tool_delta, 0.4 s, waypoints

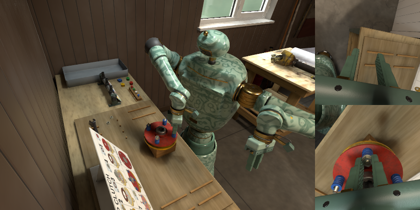R 121 664 664, 0 100 -1, -10 -1 -100, 16. L 405 612 427, -10 94 -33, -88 -24 -42, 32. Base. Camera 832, 3 61 79, 100 -5 0

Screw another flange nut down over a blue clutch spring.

R500501499500500501512 L500501500500500500500 B500500500
